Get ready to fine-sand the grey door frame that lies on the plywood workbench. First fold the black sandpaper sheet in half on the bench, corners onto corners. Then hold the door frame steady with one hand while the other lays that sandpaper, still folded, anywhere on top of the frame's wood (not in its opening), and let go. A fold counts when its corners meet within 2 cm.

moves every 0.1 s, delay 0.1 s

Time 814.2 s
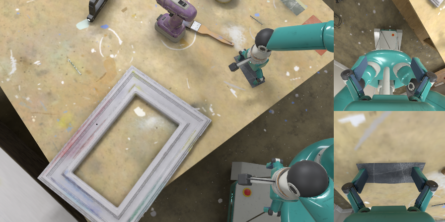C573 R578790376500600500453500588096e626687348 L565718264500600500515500599096e607671206

R500500500
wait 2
R500501500500500500490
R500500500
R500499500500500500490
R500500500500500500490
R500501500500500500490
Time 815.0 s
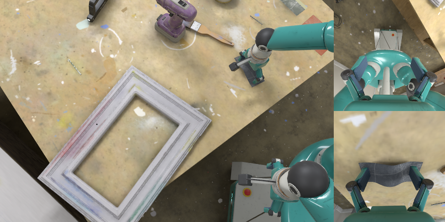C573 R578789376500600500453500588087e626686348 L566718263500600500515500599096e607671206

R500501500500500500490
R501502499500500500490
R500502500500500500490
R500502500500500500490
R500503500500500500490
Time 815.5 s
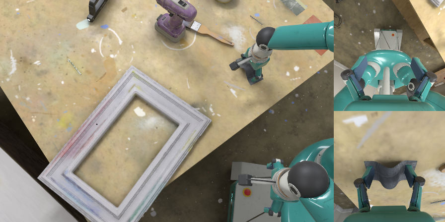C573 R578788376500600500453500589069e627686347 L566718263500600500515500599096e607671206

R500503500500500500490
R500503500500500500490
R500503500500500500490
R500503500500500500490
R500503500500500500490
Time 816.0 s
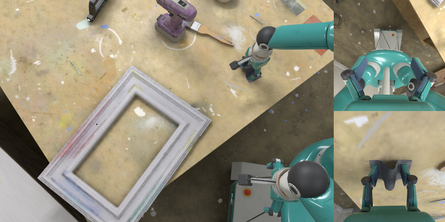C573 R578787376500600500454500589049e627685347 L566718263500600500515500599096e607671206

hold
R500503500
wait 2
R500499500500499500505 L491504501499504501494
R500497500500499500528 L481511502498509502485
R500497500 L472517502497513503500
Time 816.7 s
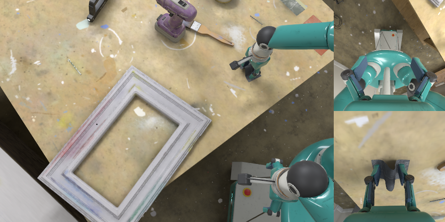C573 R578787376500600500453500588041e627685346 L564719264499600500517500598096e607671207

R500497500500500500540 L467520501496515505482
R501498500500500500536 L465521501496516505500
R500497500500501500527 L465521502496517505487
R499490499 L465522502496517505500
R497482498500500500505 L465522502496517505487
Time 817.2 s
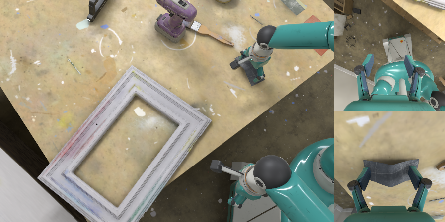C573 R578786376500600500453500588091e628685346 L546730265491599494544509589067e598676213

R497480498 L465521501496517505500
R498483499 L464521502496516505486
R499489499 L464522503496516505500
L464522502496517506486
L465521502496517506500
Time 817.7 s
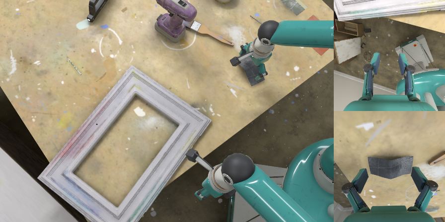C573 R577778376500600500453500588096e630682343 L526743266481598490569520570043e588683220

L465521502496517505487
L464521502496517505500
L464521503496517505487
L464521503497517505500
L465521502497517506489
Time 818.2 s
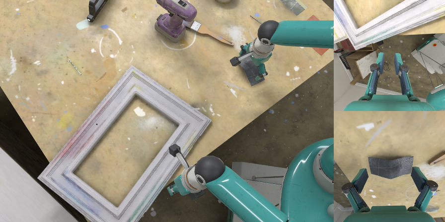C573 R577778375500600500453500588096e630682343 L506756267470595491585531542020e578693225

L465521502496516506500
L467519503496516505495
L473516503497513504500
L480511501498509503500
L489504501499505502500
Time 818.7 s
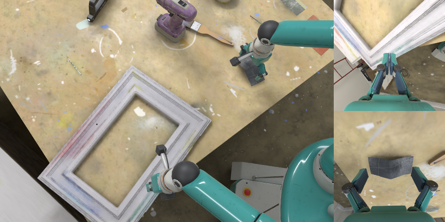C573 R577778375500600500453500588096e630682343 L488767268460592494591540513001e569706228

L497500500500502502500
hold
L501498500
hold
hold
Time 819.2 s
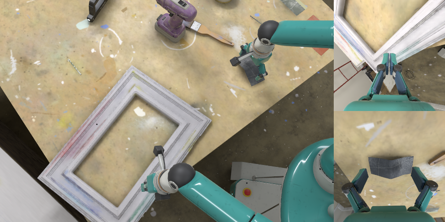C573 R577778375500600500453500588096e630682344 L485769268458590496590543509001e568708229

L501497500
hold
hold
L501498500
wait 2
R506508504500501500500 L501509501
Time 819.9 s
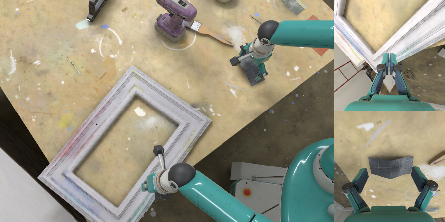C573 R577778375500600500453500588096e630682344 L485768268458590496590543509001e568707229

R511518507 L500519501
R509523505500501500500 L500523501
R504523502 L500520501
R502518500 L501516500
R501511500 L501511500
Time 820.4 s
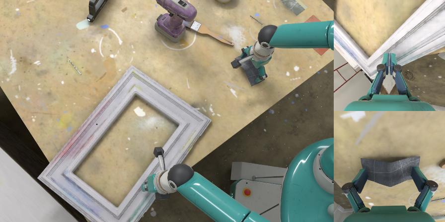C573 R580788377500600500455500589096e628685347 L485779269458590496590543509001e566710229

R501504500 L501505500
R501500500 L501501500
hold
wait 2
L500500500
L500503500
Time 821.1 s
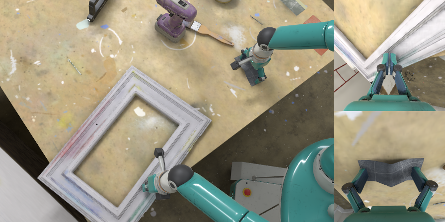C573 R580790378500600500455500589096e627686348 L485781269458590496590543509001e566711229

L501504500
L501504500
L501505499
L501504499500500499500
hold
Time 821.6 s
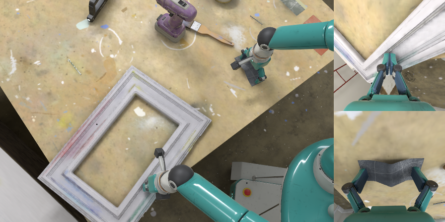C573 R580790378500600500455500589096e627686348 L485783269457590496590543509000e565712229

L500503499
L501503499500500499497
L501503499500500499506
hold
hold
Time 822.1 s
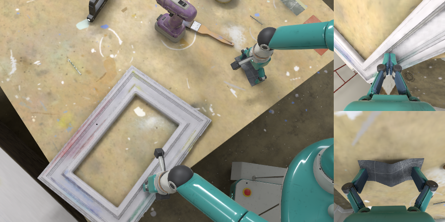C573 R580790378500600500455500589096e627686348 L485783269458591496590543509000e565712229

hold
L501503499500500500497
hold
hold
L501503499499500499506
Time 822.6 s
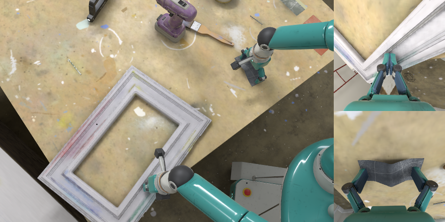C573 R580790378500600500455500589096e627686348 L485783269457590497590543509000e565712229

hold
L501503499500500499500
hold
hold
R500500500 L501504499
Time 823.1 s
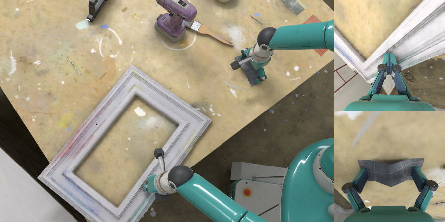C573 R580790378500600500455500589096e627686348 L485783269457590497590543509000e565712229

R500501500 L501505499
hold
R500501500500500500490
R500500500 L500505499500500499497
R500499500500500500490
